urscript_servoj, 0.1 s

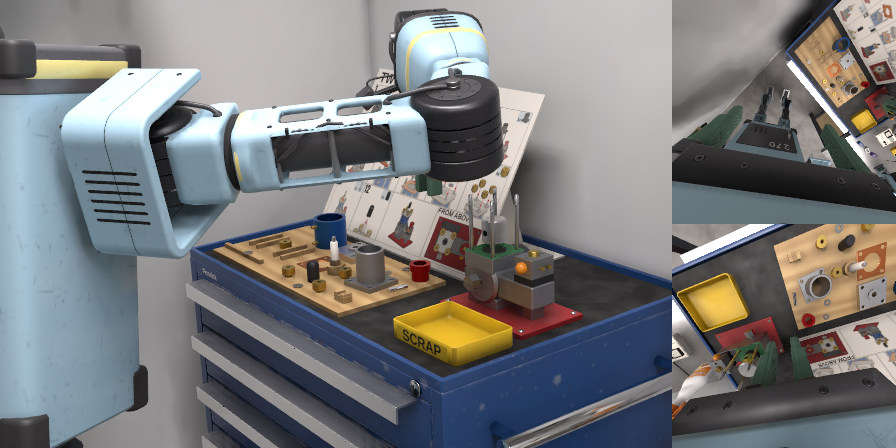R joints 114 79 -91 108 -83 101 69, 376 -450 170, 0 0 -100, 64 77 0, 19. L joints 162 -2 -117 58 -24 105 -127, 361 -10 478, 0 0 -100, 0 -100 0, 110. Torso joints 510. Base. Camera -997 -889 558, 88 37 -29, 37 -93 -6
servoj([1.9870, 1.3832, -1.5915, 1.8920, -1.4558, 1.7668, 1.2105]) # right
rq_move(210) # right
servoj([2.8272, -0.0352, -2.0504, 1.0192, -0.4261, 1.8327, -2.2138]) # left
rq_move(0) # left
set_torso([0.510])
set_base([0.000, 0.000, 0.0000])

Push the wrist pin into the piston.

servoj([1.9026, 1.3513, -1.6211, 1.9303, -1.5003, 1.6594, 1.2896]) # right
servoj([2.8290, -0.0351, -2.0497, 1.0200, -0.4255, 1.8325, -2.2128]) # left
